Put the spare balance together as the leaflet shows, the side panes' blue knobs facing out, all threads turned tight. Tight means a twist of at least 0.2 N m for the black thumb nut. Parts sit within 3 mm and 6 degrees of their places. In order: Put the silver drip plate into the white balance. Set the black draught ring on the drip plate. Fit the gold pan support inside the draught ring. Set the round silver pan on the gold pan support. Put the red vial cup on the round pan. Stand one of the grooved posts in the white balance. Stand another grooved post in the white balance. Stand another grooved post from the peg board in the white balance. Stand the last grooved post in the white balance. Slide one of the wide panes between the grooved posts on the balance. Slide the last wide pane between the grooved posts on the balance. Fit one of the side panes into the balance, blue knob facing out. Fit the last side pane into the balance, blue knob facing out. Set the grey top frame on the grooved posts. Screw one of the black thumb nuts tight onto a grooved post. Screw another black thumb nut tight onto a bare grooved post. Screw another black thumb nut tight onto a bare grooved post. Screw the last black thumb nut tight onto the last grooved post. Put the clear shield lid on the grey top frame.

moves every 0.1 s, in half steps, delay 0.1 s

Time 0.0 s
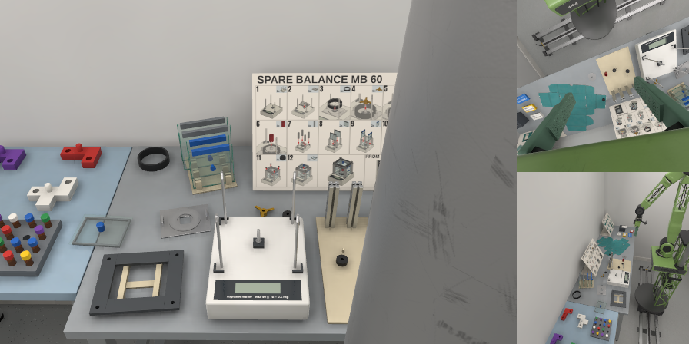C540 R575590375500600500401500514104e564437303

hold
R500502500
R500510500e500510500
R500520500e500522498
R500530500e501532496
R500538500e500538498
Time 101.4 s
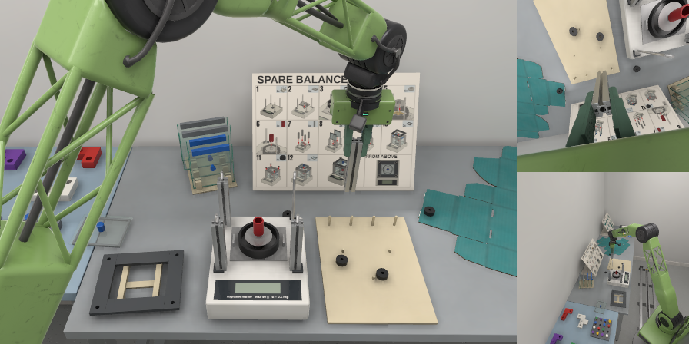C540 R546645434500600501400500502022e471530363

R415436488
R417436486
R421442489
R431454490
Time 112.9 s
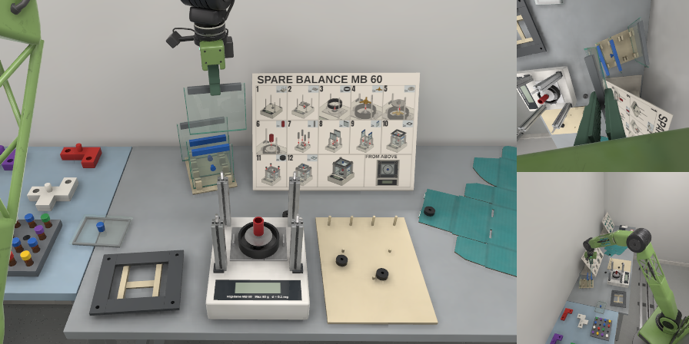C540 R479634471500600500489500599009e434521374

R548474402498508500500
R548474404498510500500
R548474404500510500500
R548474402500510500500
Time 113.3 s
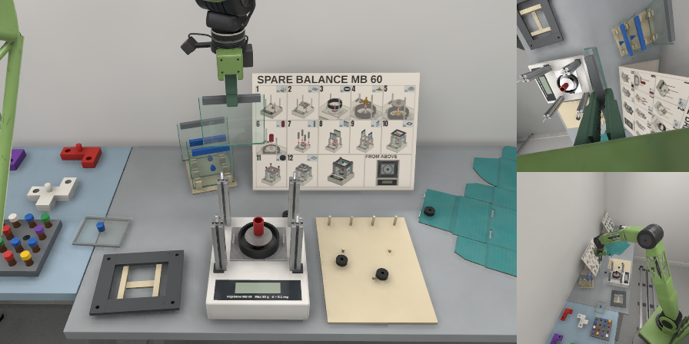C540 R489628450500600500495500600009e436514359

R548478406498508500500
R540494421498508500500
R529514439
R517526466500502500500
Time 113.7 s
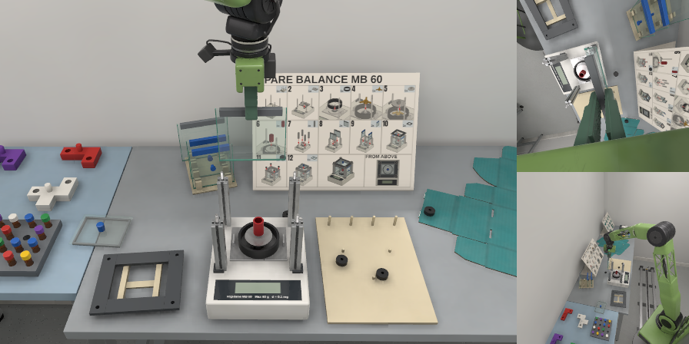C540 R498625433500600500501500600009e437511350

R506528489500502500500
R500518500
hold
hold
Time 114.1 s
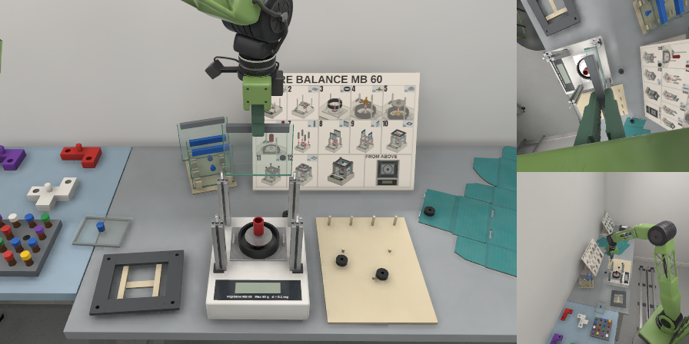C540 R500630429500600500502500600009e438511349

R500500502
hold
hold
hold
R502504500
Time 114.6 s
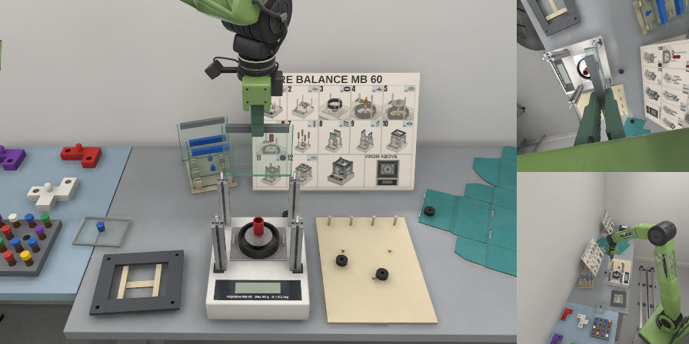C540 R500630429500600500502500600009e438511349

R502508500498500500500
R502510502
R500508502
R500510500
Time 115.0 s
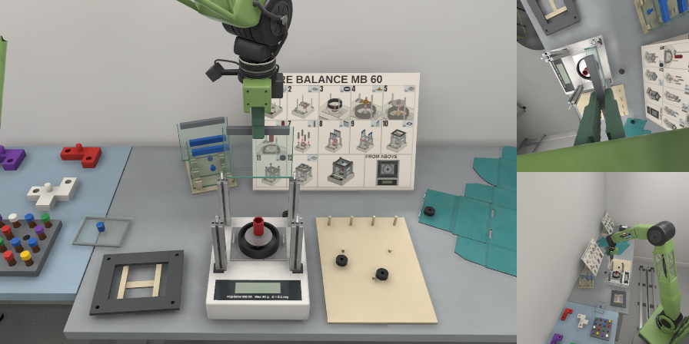C540 R500632430500600499502501600009e439511350

R500510500
R500510500
R500508500
hold
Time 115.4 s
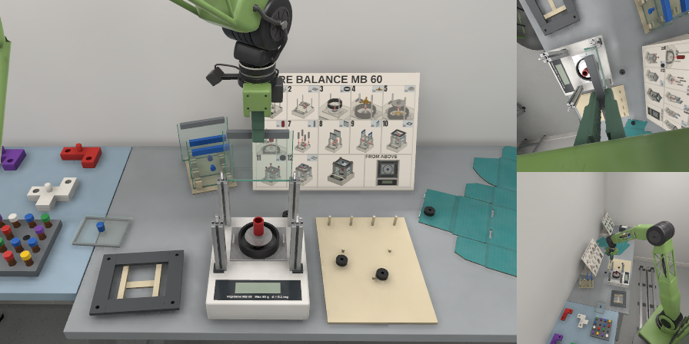C540 R500634429500600499502501600009e439512351

hold
hold
R500510500
R500524500
R500546500
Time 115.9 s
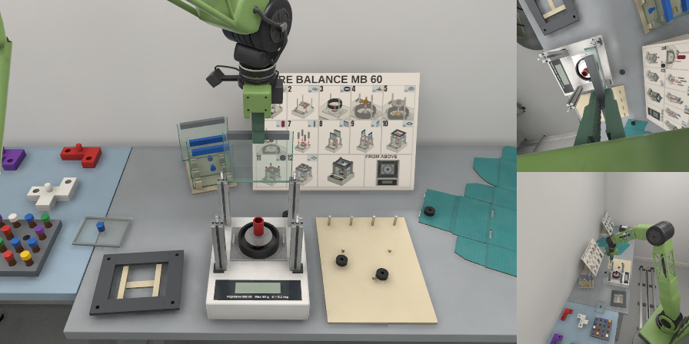C540 R500635429500600500502500600009e440512351

R500564500
R500576500
R500580500
R500574500
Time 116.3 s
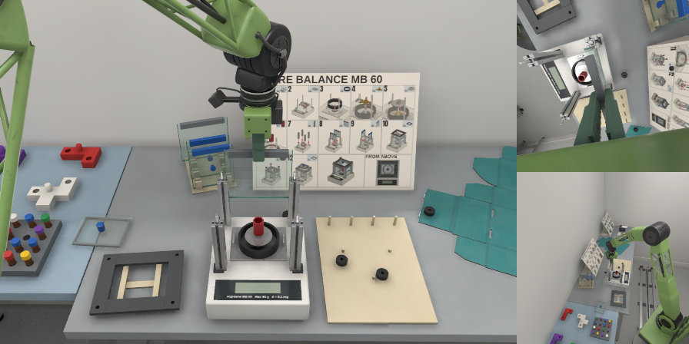C540 R500650429500600499502501600009e445517358

R500564500
R500546500
R500530500
R500520500
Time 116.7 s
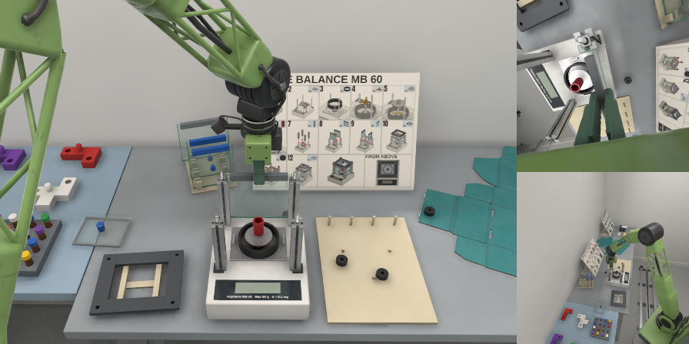C540 R500662430500600499502501600009e449520363

R500516500
R500510500
hold
hold
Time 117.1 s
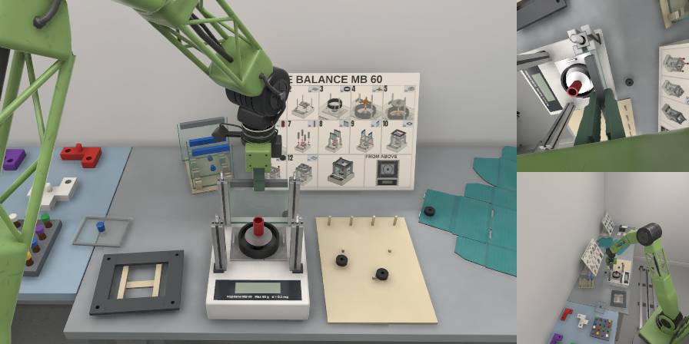C540 R500665430500600499502501600009e450521364

R500500500
hold
hold
hold
R500500500500500500510
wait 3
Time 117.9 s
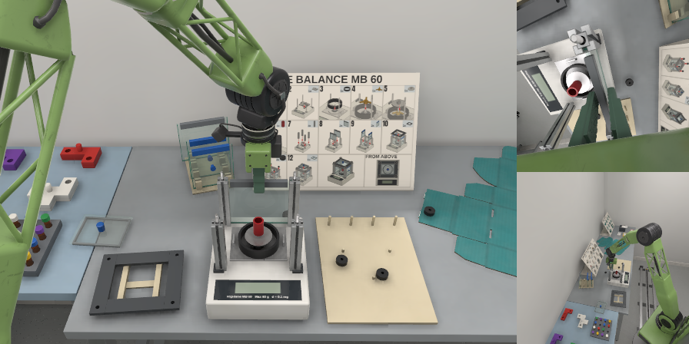C540 R500665430500600499502501600019e450521364

hold
hold
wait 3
R498500500
hold
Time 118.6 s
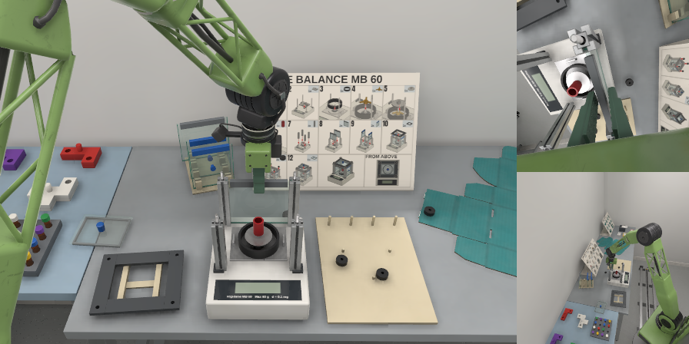C540 R500665430500600499502501600019e450521364

hold
hold
R502488500
R500470502
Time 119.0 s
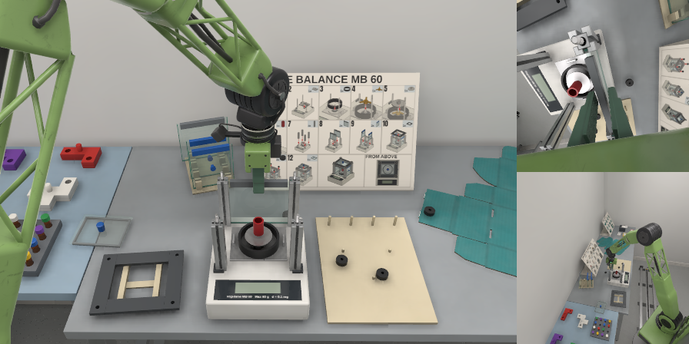C540 R500664430500600499502501600019e449521364

R497446510500496500500
R488434525500494500500
R474458555500492500500
R462492585500490500500
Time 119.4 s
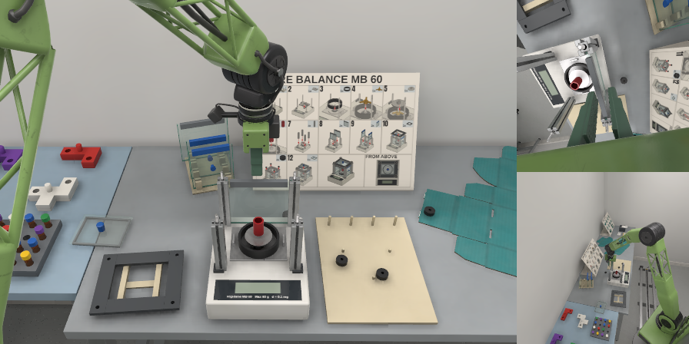C540 R498654433500600500500500600019e446518361

R455516603500490500500
R453520602500490500503
R451520600500492500500
R453522602500492500500
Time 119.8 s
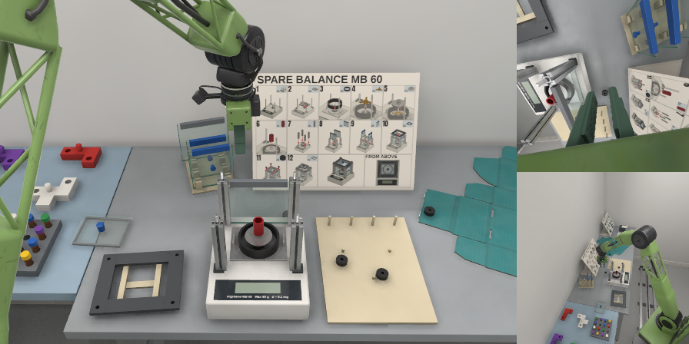C540 R488656454500600499492501600022e443523373

R453520600502490500500
R455520601502490500500
R455520603502490500500
R453520602502492500500
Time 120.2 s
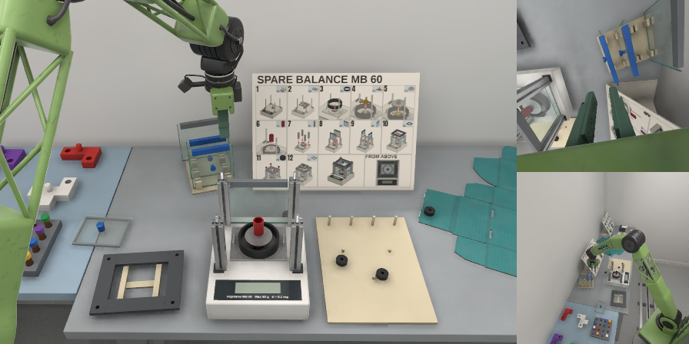C540 R477661478500600499484501599022e438533391

R453520600502492500500
R455520601502490500500
R456518595502490500500
R462516583502492500500
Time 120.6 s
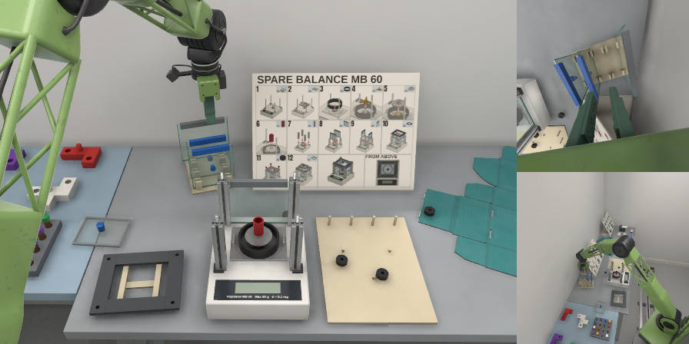C540 R468665497500600500479500598022e435540402

R473512561
R482508538500498500500
R492502517500498500500
hold
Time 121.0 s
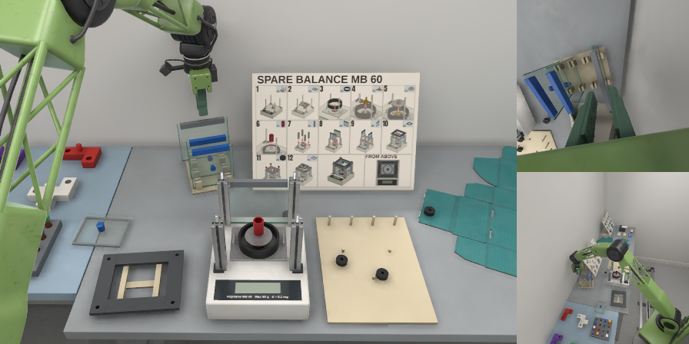C540 R463667508500600500476500597022e433548411

hold
hold
hold
R500506498
R498514498
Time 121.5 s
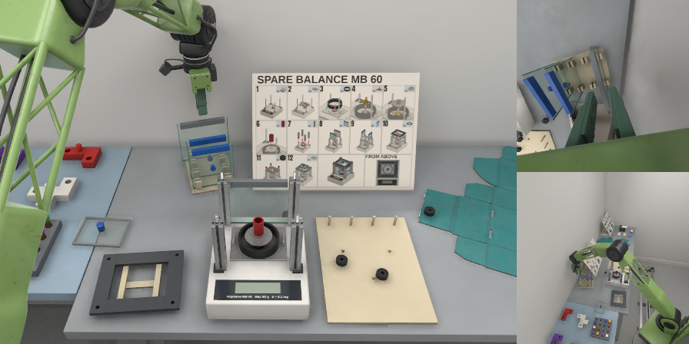C540 R463667509500600500475500597022e432548412

R498526498
R499536496
R498542498
R498540500
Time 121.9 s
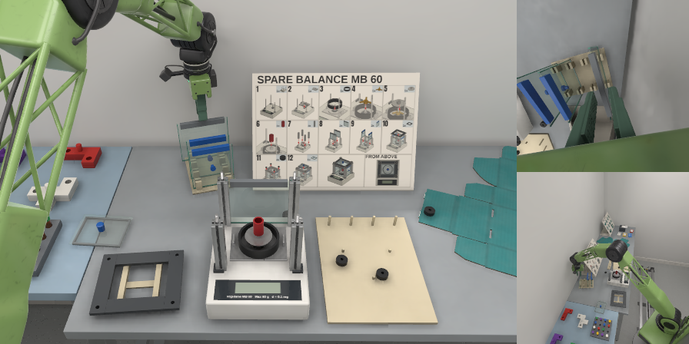C540 R462672508500600500475500597022e433550413

R500530500
R500516498
R500506500
hold
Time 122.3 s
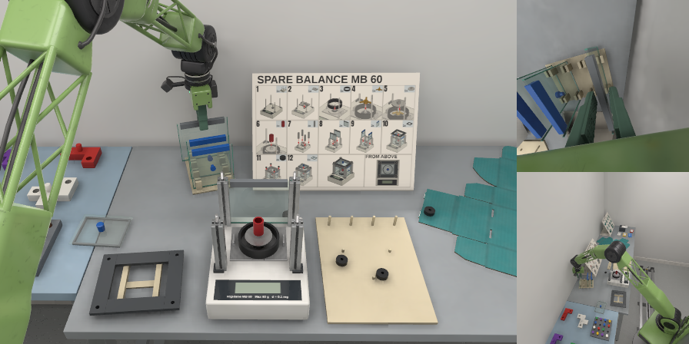C540 R462678508500600500475500597022e433552415

R500502500500500500478
hold
hold
hold
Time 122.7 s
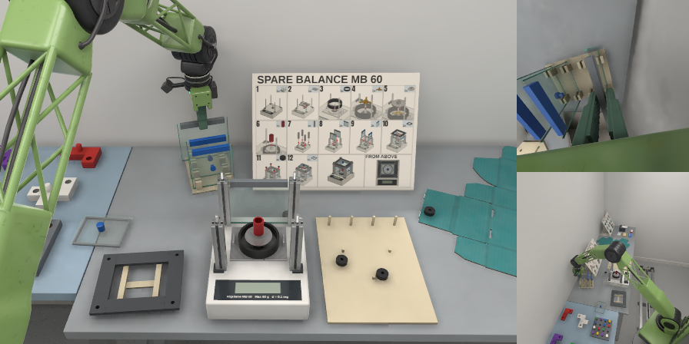C540 R462679508500600500475500597010e433552415

hold
hold
R500498500500500500500
hold
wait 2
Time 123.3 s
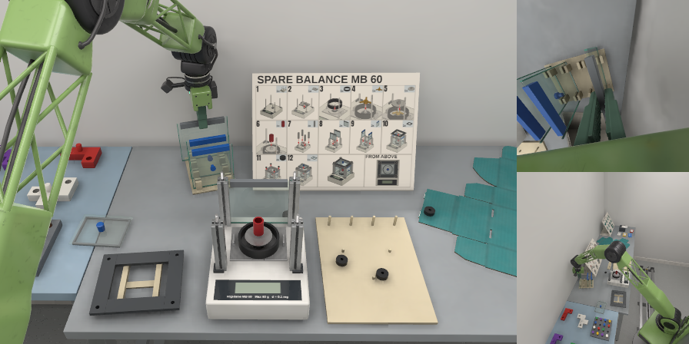C540 R462679508500600501475499597009e433552415

R500488498
R500472498
R500450498
R500436498
R500416498500504500500
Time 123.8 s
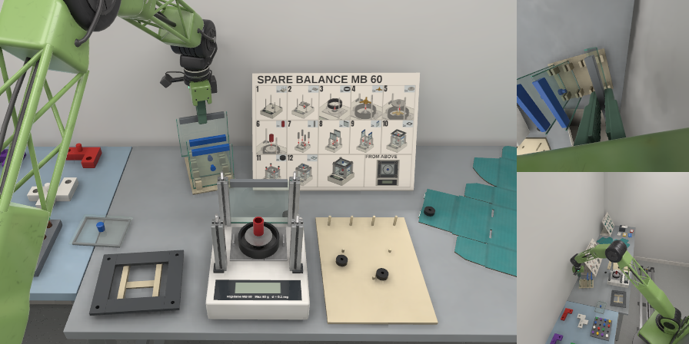C540 R462671508500600501475499597009e432548412

R503402496500506500500
R506396483500506500500
R511400467500506500500
R518410446500506500500
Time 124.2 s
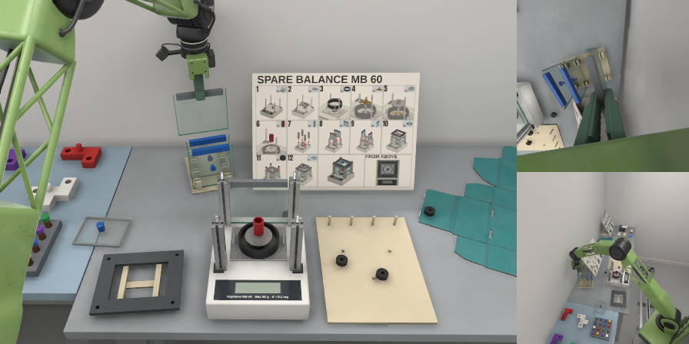C540 R463651505500600501479499598009e431540403

R522424428498506502500
R527444413498506502500
R530458405500506500500
R532468402500506500500
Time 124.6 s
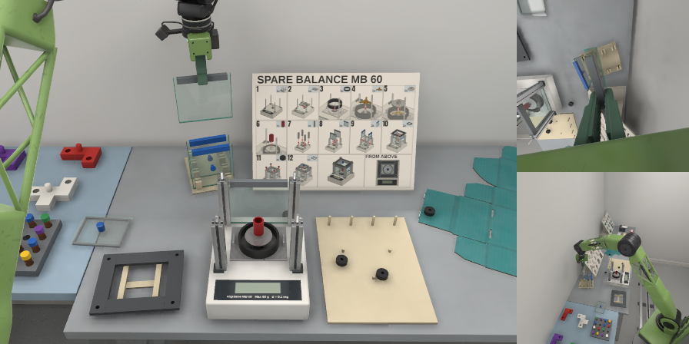C540 R468637492500600500483500599009e431531391

R532472400
R532474400498504500500
R533472398498506500500
R532474400500506500500
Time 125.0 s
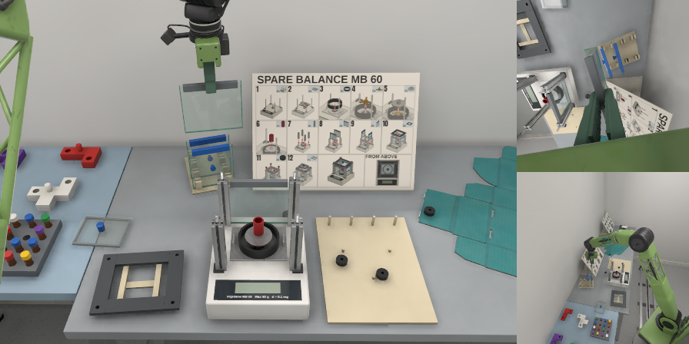C540 R476630468500600501487499599009e432518370

R532474400500506500500
R531472397498506500500
R532472400498504500500
R532474400498504500500
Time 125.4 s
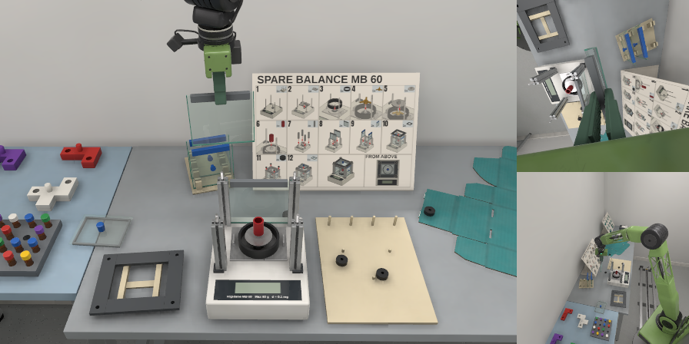C540 R482625449500600501491499600009e431513358

R533472398500506500500
R532474400500506500500
R532472400498506500500
R532474400498506500500
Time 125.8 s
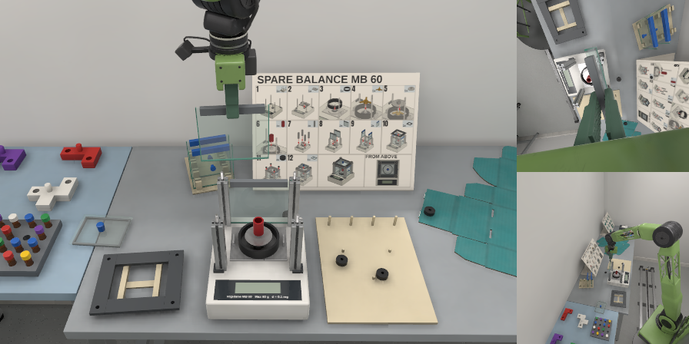C540 R489620428500600501495499600009e430507342

R532478400
R532494402500506500500
R529520413498508500500
R518550442498506500500
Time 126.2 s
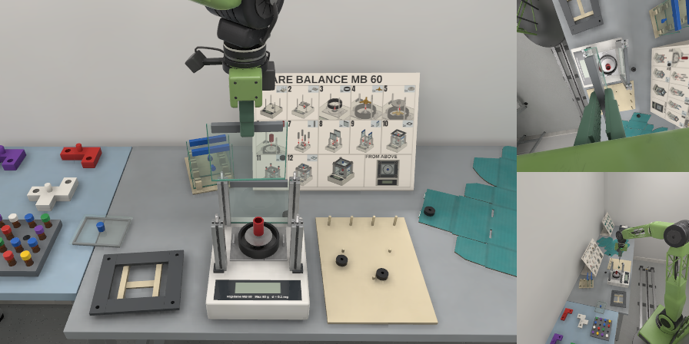C540 R496616406499600501499499600009e427503328

R508570473498504500500
R503562492
R502540498
R500516500
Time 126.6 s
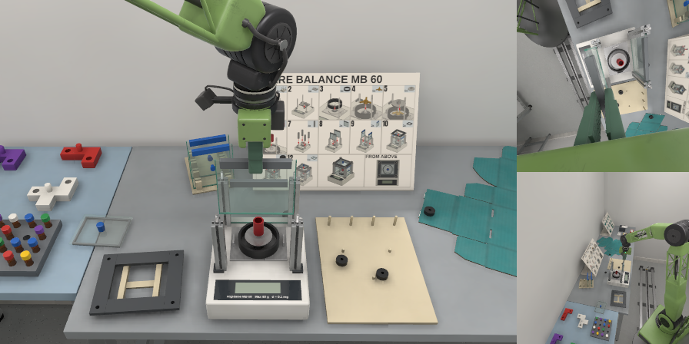C540 R499628398499600500502500600009e430503329

hold
R500500502
R500500502
hold
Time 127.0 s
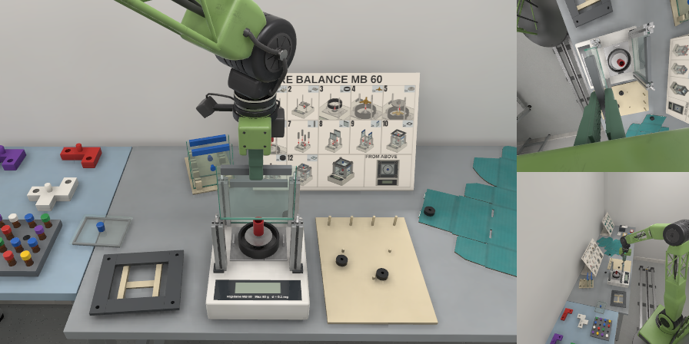C540 R499630398500600500502500600009e431504329

hold
R500500500
R500504500
R500506500
R500508502
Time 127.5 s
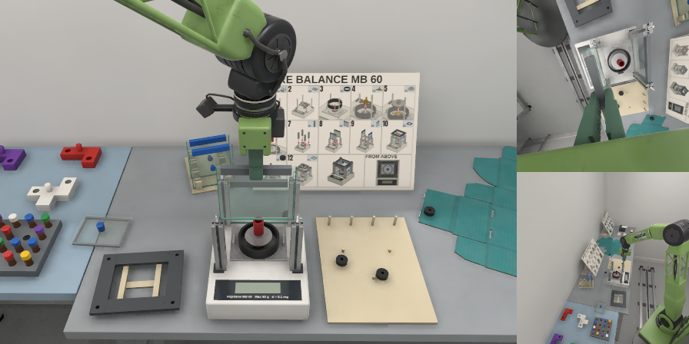C540 R499631398500600500502500600009e432504330

R500508502
R500510500
R500510500
R500508500
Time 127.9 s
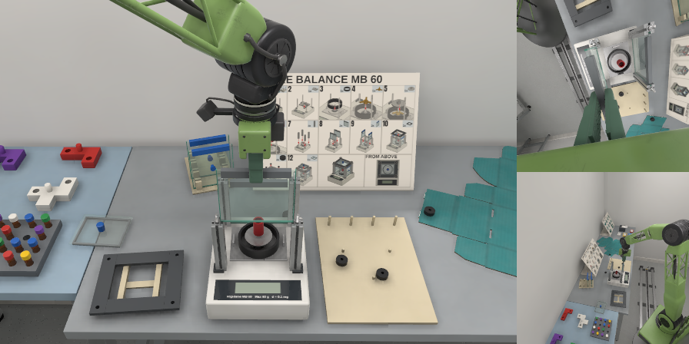C540 R499633398500600500502500600009e432504331

R500506500
hold
hold
R500500500
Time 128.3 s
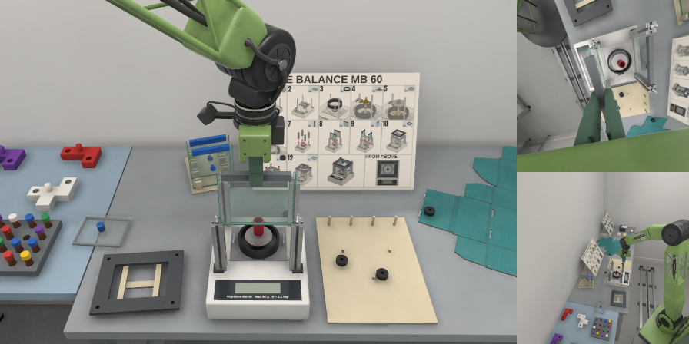C540 R499634398500600500502500600009e433505331

hold
R500502500
R500510500
R500524500
R500546500
R500564500
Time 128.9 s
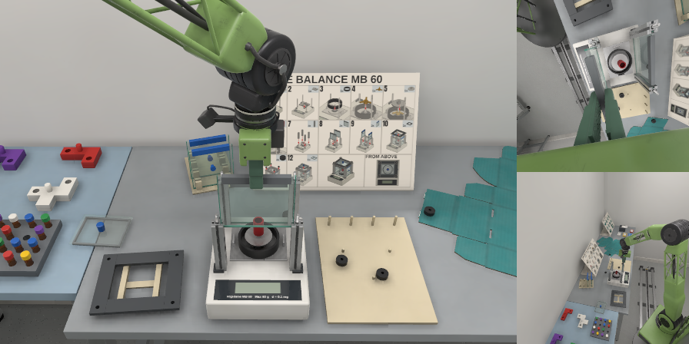C540 R499637398500600500502500600009e434505332

R500574500
R500578500
R500574500
R500564500
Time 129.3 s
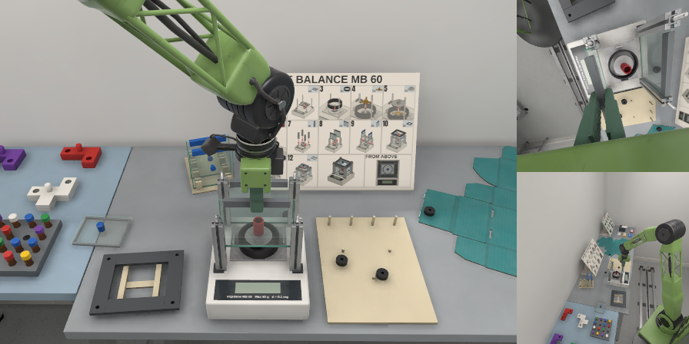C540 R499652398500600500502500600009e441509339

R500546500
R500530500
R500522500
R500518500
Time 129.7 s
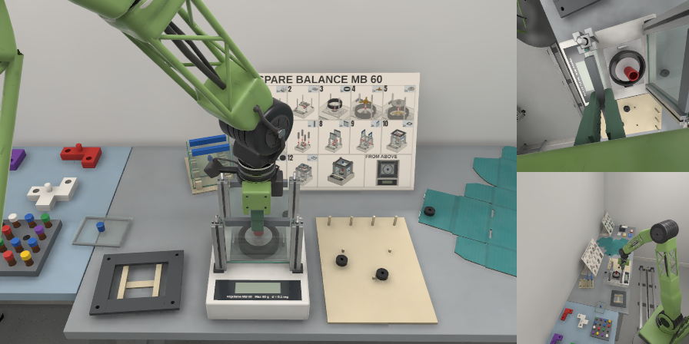C540 R499663399500600500502500600009e446512345

R500510500
hold
hold
hold
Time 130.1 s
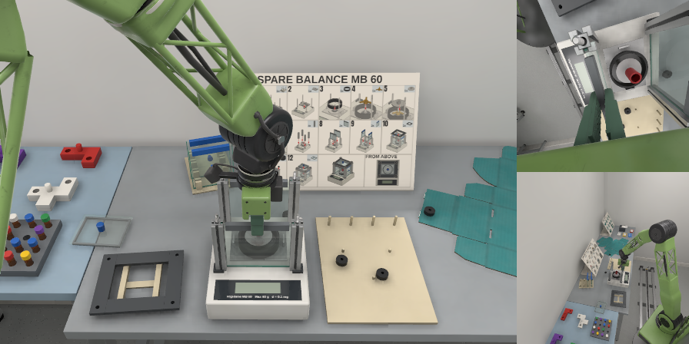C540 R499665398500600500502500600009e447513346

R500500500498500500510
hold
hold
hold
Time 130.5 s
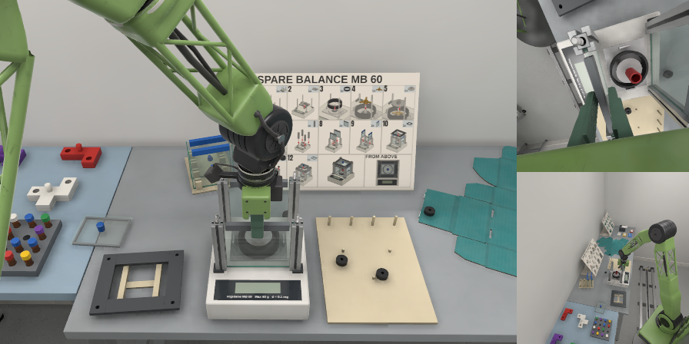C540 R499665399500600499502501600019e448513346

hold
hold
R500488500
R500470500
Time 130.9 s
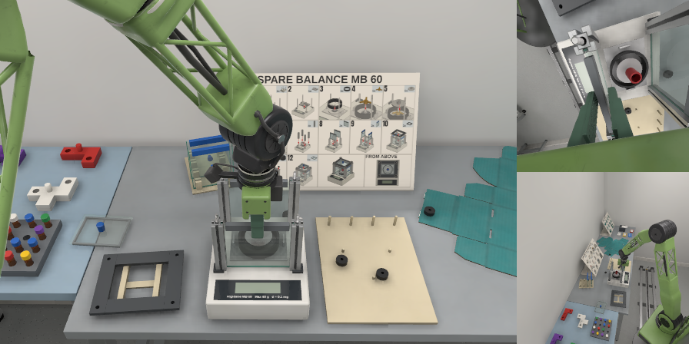C540 R499665398500600499502501600019e448513346

R498442502502498500500
R496426512502494500500
R486426538500492500500
R476444569500492500500
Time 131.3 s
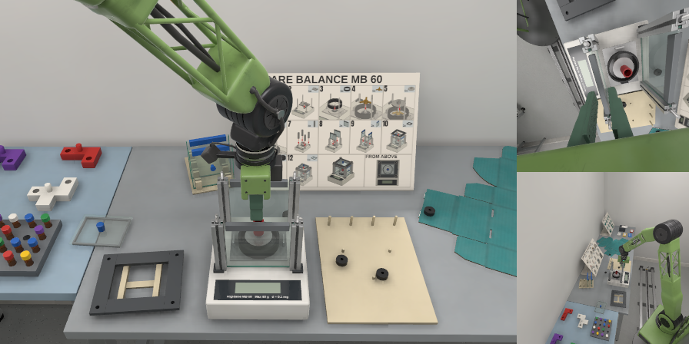C540 R498650402500600500499500600019e440509341

R469472593500492500500
R466494600500492500503
R465510606500492500500
R465512604500492500500
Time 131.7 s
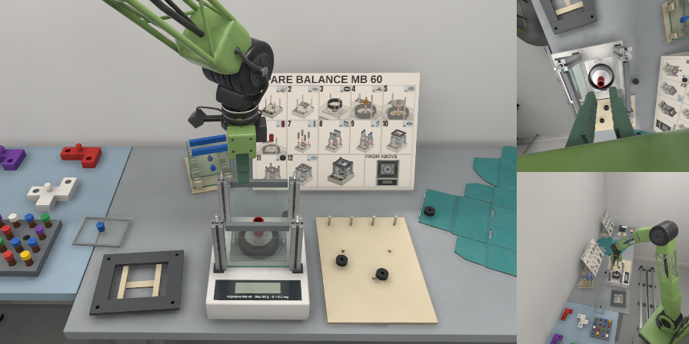C540 R490648423500600499493501600022e437511351

R465510604502492500500
R465512606502492500500
R463510604502492500500
R463510604502492500500
